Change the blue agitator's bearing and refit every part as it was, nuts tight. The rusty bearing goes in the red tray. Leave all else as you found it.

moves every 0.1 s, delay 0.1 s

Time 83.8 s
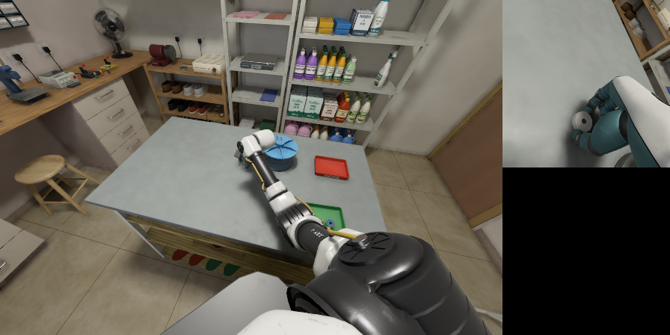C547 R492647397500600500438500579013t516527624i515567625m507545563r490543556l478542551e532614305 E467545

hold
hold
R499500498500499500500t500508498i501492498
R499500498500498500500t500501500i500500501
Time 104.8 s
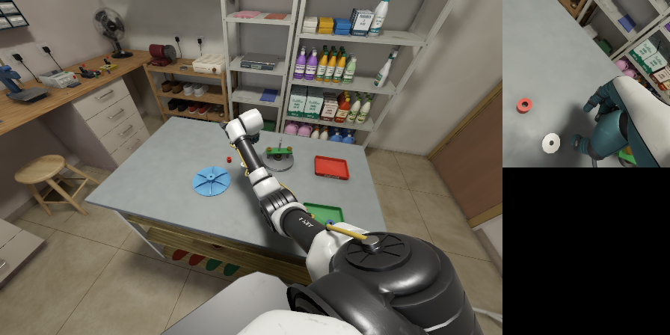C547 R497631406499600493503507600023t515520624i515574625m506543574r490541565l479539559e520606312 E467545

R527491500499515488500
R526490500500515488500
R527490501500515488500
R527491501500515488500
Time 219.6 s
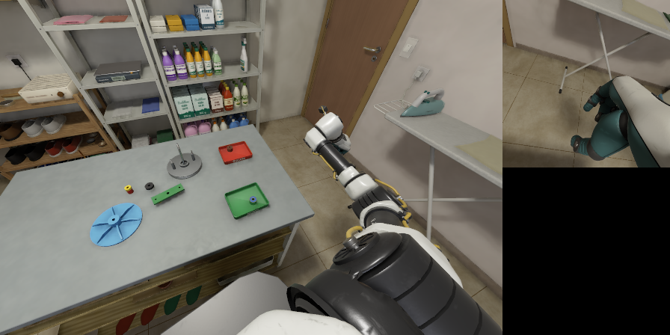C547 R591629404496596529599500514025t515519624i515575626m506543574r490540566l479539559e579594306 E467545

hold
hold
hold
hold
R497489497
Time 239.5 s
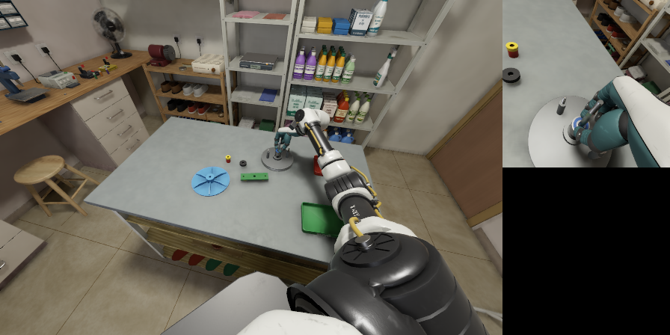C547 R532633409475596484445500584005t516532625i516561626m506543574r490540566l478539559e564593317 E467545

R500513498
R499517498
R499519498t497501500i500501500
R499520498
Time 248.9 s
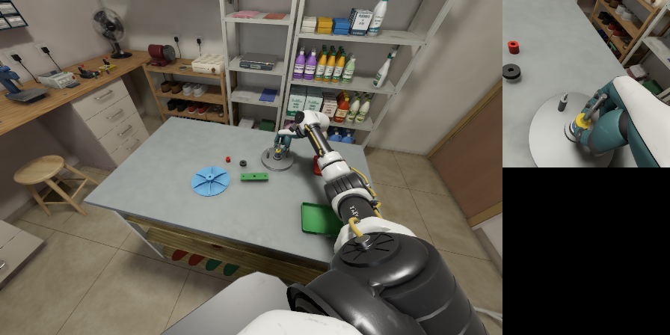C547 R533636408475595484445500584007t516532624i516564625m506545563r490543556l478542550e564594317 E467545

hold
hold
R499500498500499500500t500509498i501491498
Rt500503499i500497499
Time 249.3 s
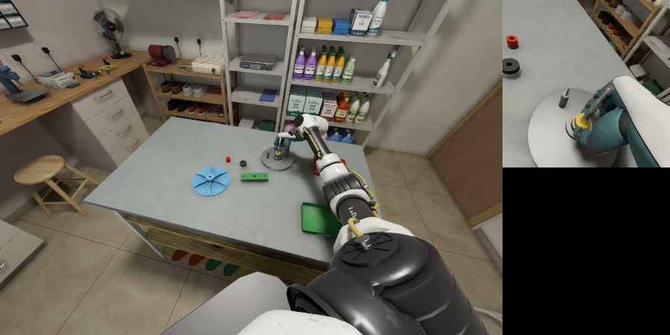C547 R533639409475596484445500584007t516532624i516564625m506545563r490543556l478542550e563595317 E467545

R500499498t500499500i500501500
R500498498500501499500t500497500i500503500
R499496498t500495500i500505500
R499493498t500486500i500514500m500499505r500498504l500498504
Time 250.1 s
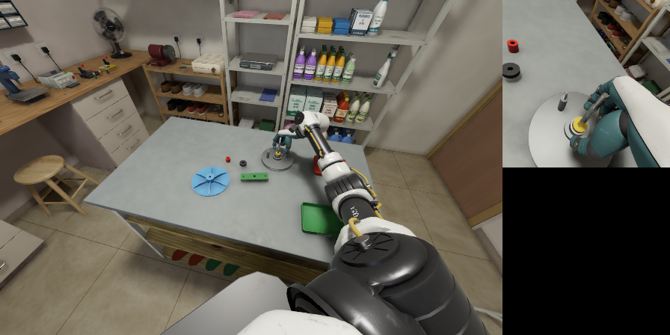C547 R533634408476596484446500584028t515517624i515578625m506544568r490541560l478540554e565594316 E467545

R498441498m500499504r500500502l500500502
R494445497r500500502
R479474493r500500502
R462506489r500499501l500500502
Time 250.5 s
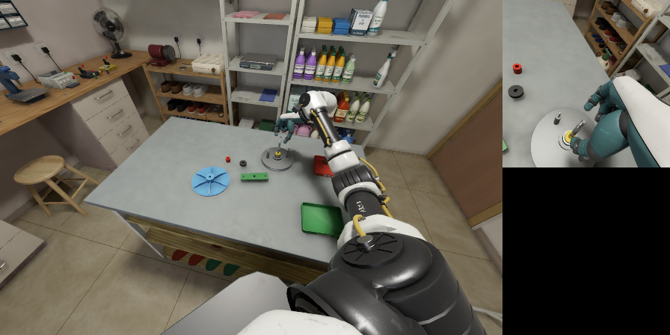C547 R532613408476596485446500584028t515517624i515577625m506543574r490541564l478540557e568588319 E467545

R452529486r500499501
R452533487l501500501
R452533487
R453532486
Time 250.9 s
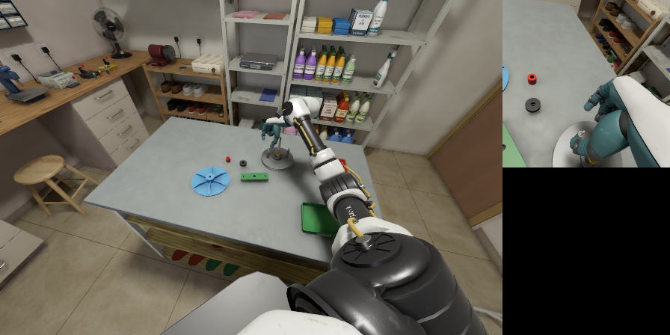C547 R516620404476596484445500584028t515517624i515577625m506543574r490540566l478540559e559597317 E467545

R454532486
R457531487
R466524490
R476516493
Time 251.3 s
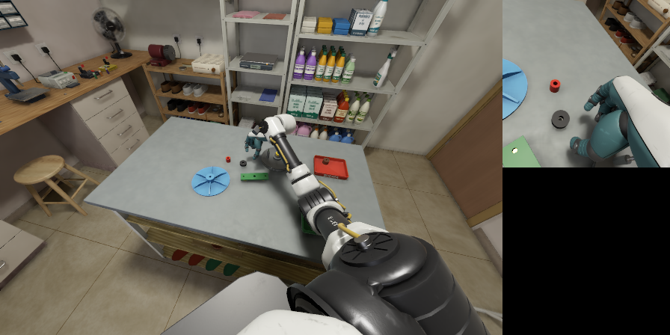C547 R498634399476596484445500584028t515517624i515577625m506543574r490540566l479540559e545607312 E467545

R488507496
hold
hold
hold
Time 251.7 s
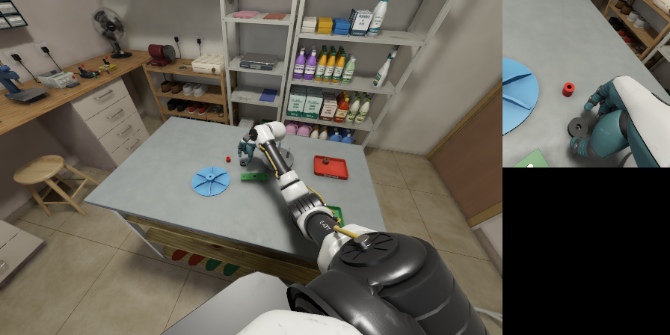C547 R491639398476596484445500584028t515517624i515577625m506543574r490540566l479540559e540609310 E467545

hold
R499505498t500503500i500497500
R499511498t501508499i501493499m500500498r500500499l500500499
R499515498t500503500i500498500m499500500r500500501l500499500
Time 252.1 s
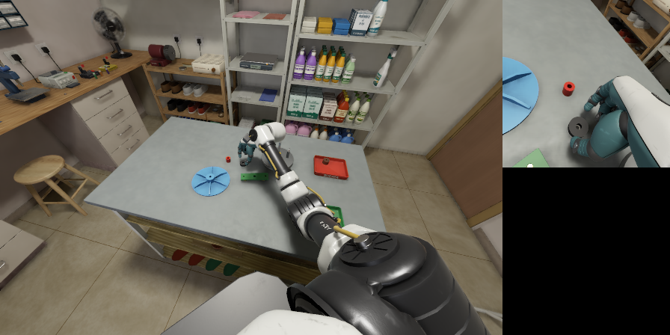C547 R491640397476596484445500584026t515518624i515575625m506543574r490540566l479540559e540609310 E467545

R500511499t500499500m500500501
R500507499m500500501r500500501l500500501
Rt500498500
hold
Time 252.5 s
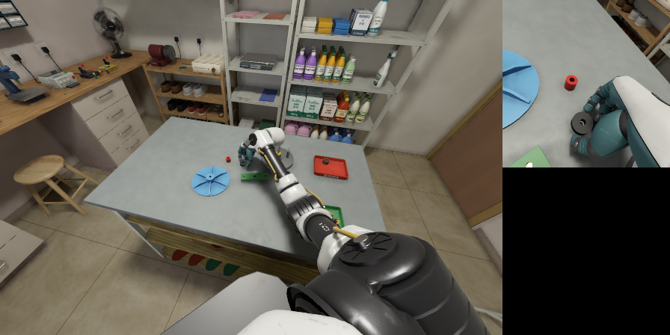C547 R491645398476596484445500584024t515519624i515574625m506543574r490540566l479539559e539610309 E467545

hold
Rt500512500i500489500
hold
Rt500512500i501488500
Rt500501499i501498499
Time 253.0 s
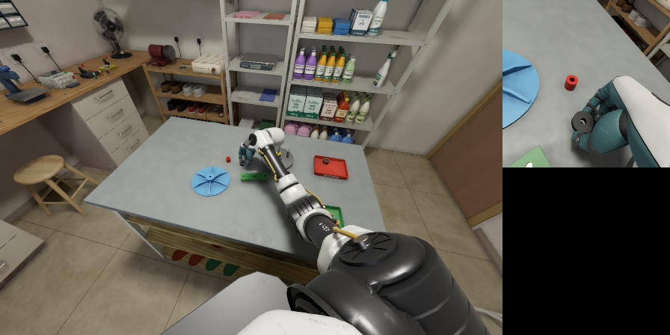C547 R491645398476596484445500584015t515525625i515568626m506543574r490540566l479539560e539610309 E467545

Rt501505498i502493498m500500498r500500498l500500498
Rt501511496i502489496m500500497r500500497l501500497
Rt501512497i501489497m500500497r500500497
Rt501513497i501488497m500500497r500500497l501501497
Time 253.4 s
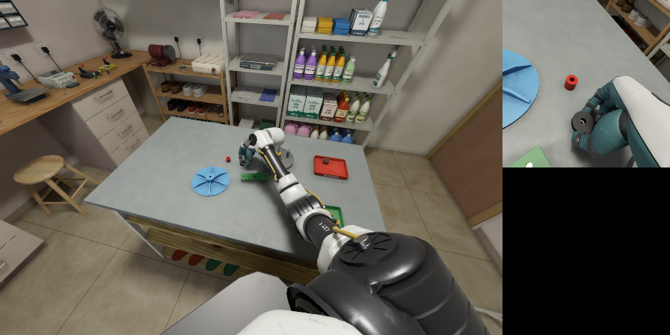C547 R491645398476596484445500584014t515526624i516567625m506543572r490540564l479539557e539610309 E467545

Rm500500497r500500497
Rm500500497r500500497l500500498
R500493498m500500497r500500497l500500498
R501485499
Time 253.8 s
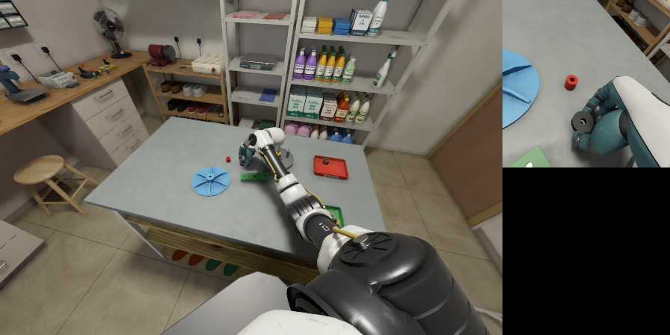C547 R491645397476596484445500584014t515526624i515567625m507543568r490540561l479540555e539610309 E467545

R506474501m500500497r500501497l500501498
R515464503
R524458505m500500497l500501498
R529455507m500501498r500501498
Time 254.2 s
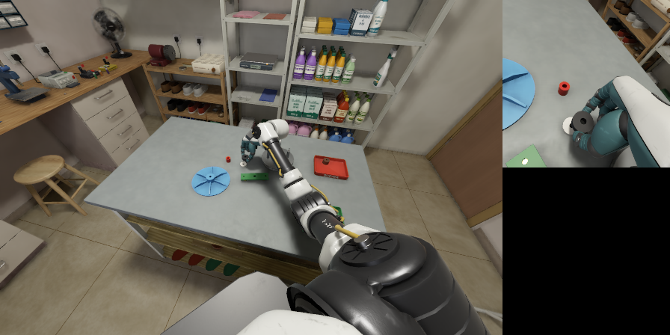C547 R495634398476596484446500584014t515526624i515567625m507544565r490541558l479541552e543608311 E467545

R531457507
R534458508
R538464509t502513497m500501499r499502499
R542470510
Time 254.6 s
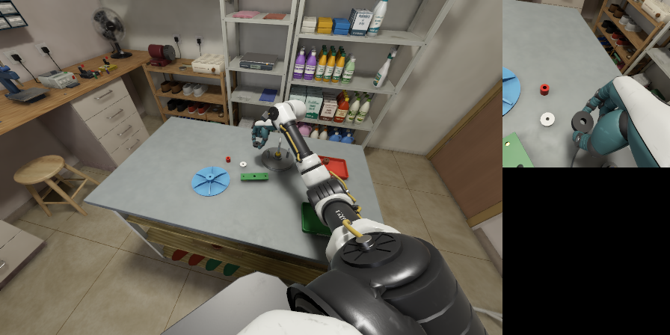C547 R508618402476596485445500584015t515526624i515567625m507544563r490542556l478541551e553600316 E467545

R545479511
R545487511
R540494509
R530497507
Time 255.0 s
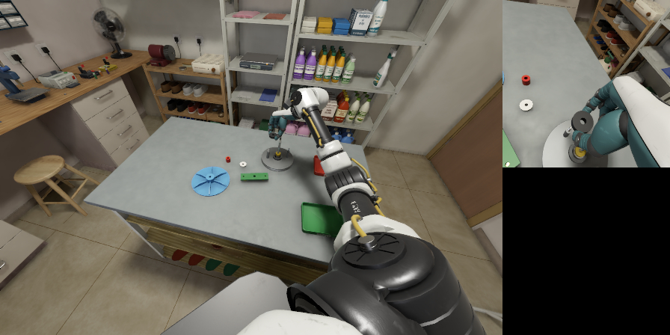C547 R526611407476596484445500584015t516526624i515567625m507545562r490543556l478541551e564590320 E467545

R517498503
R507498500500500500500
hold
hold
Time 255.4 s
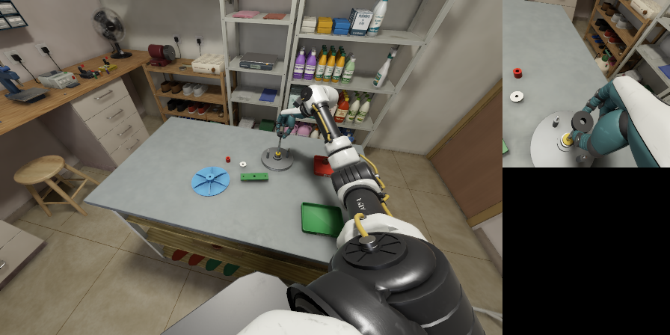C547 R533611409476596484445500584015t516526624i515567625m507545562r490543556l478541551e567587320 E467545

hold
R500501498t502523493i503477492m500499501r500500501
R500505498t504536485i506464484m500499502l500500501
R500508498t505541481i508460479m500500501
R500508498t505542480i508459478l500501500
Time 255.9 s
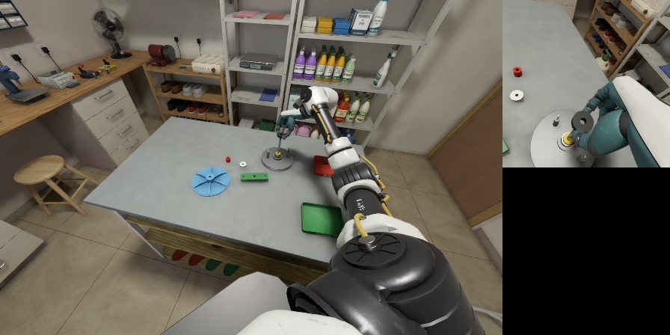C547 R533613409476596484445500584013t516527624i515566625m507544564r490543557l478541552e567587320 E467545

R500507498m500501499r500500499
R499507498i508459478
hold
hold
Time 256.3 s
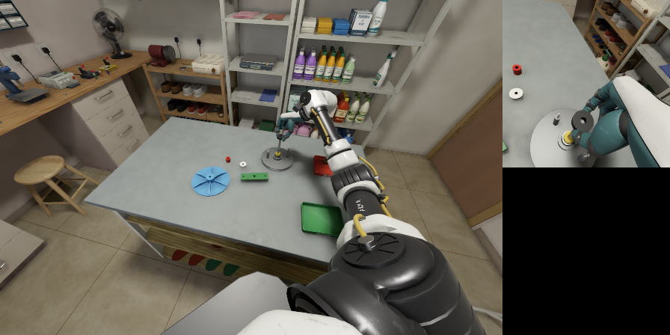C547 R533615409475596485445499584013t516528624i515566625m507545563r490543556l478542551e567588320 E467545

hold
R499509499
R499514499
R499517498
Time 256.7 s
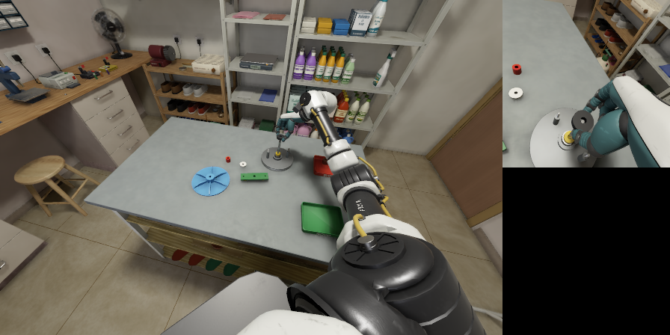C547 R533616409475596485445499584013t517528624i515566625m507545563r490543556l478542551e567588320 E467545

R499517498
R499518499
R499519499
R499524498
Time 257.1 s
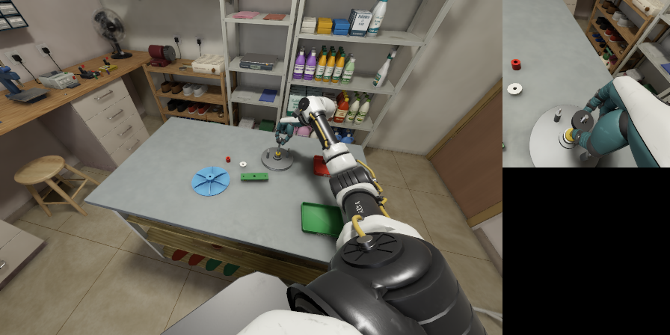C547 R533621409475596485445499584013t517528624i515566625m507545563r490543556l478542551e566590319 E467545

R499529498
R499532498
R499533498
R499528498
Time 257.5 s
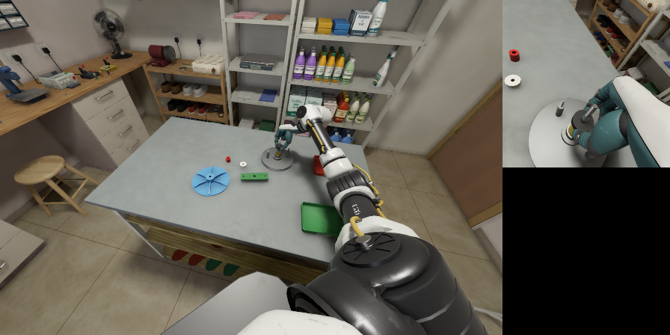C547 R533630409475596485445499584013t517528624i515566625m507545563r490543556l478542551e565592318 E467545

R498522498
R499517499
R499515498t502541481
R499511498
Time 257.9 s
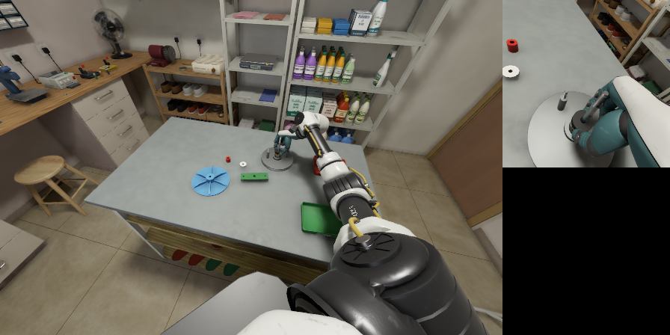C547 R533637409475596484445500584013t517528624i515566625m507545563r490543556l478542551e563594318 E467545

hold
hold
R499503498499499500500t501522493i504477492
R499500499t501500500i500499500
R499499498t500498500i500502500
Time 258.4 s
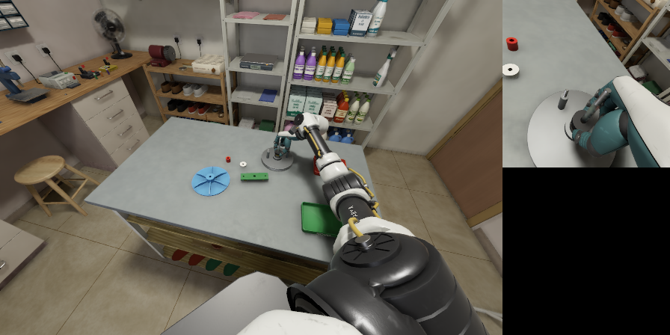C547 R533637409475596484445499584013t517527624i515566625m507545563r490543556l478542551e563594318 E467545

R499499498500501499500t500497500i500504500
R499497498t499490500i500511500m500499503r500499502l500499501
R499493498t498485500i500515500m500499506r500498504l501497503
R499485498t498489500i500509500r500499503l500499503
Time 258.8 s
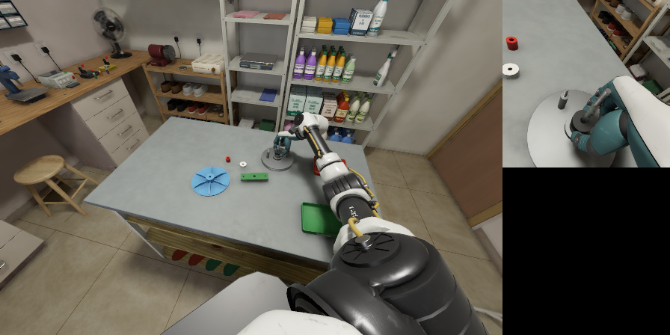C547 R533638409476596484445500584021t517522624i515572625m507545564r490543556l478542552e563594317 E467545

R500476498t499496500i500503500m500500506r500499506l501499506
R500463498t500501500i500499500m500499505l501499504
R500452498i500499500m500499505r500499505l501499504
R499445498r500500502
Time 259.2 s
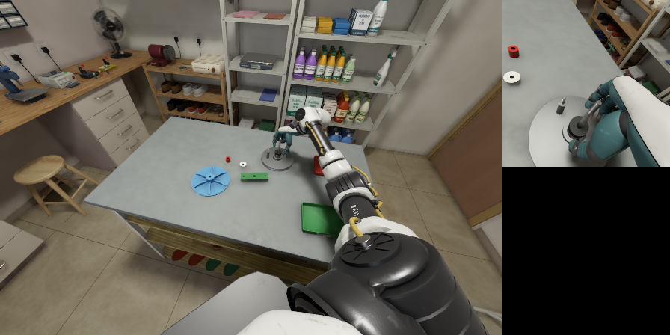C547 R533629409476596484445500584035t515512624i515581625m507544571r490541563l478540557e565592317 E467545

R497446496r500500502
R487459485500505501500
R476476471500509502500
R468495461499512502500
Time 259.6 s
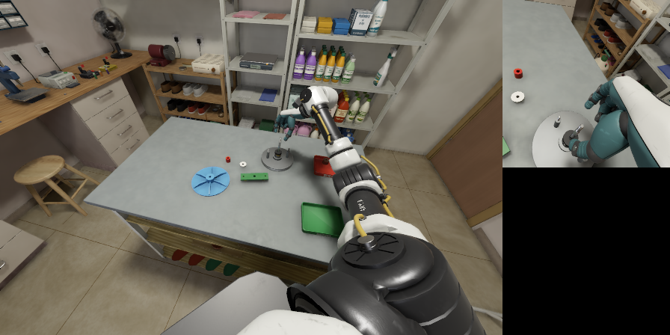C547 R531610407475596485447500585033t515513624i515580625m507543574r490540566l479539559e569587318 E467545

R466506458499514503500
R468521462499515503500
R471532467499514503500
R475540472498514503500
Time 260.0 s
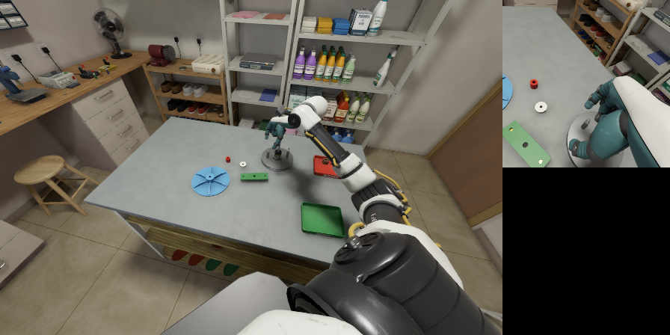C547 R518612392470595490464499593033t515513624i515580625m507543574r490540566l479539559e580592308 E467545

R477543475499514503500
R480543477499514503500
R481540478499513502500
R485532482499510501500
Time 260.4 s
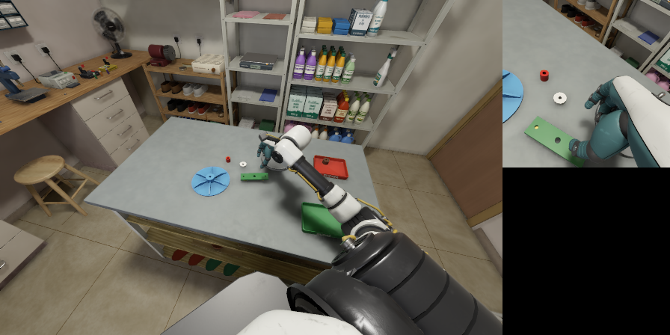C547 R509629382464593495483499599033t515513624i515580625m507543574r490540566l479539559e573609296 E467545

R489521487500507501500
R495510494
R498503498
hold
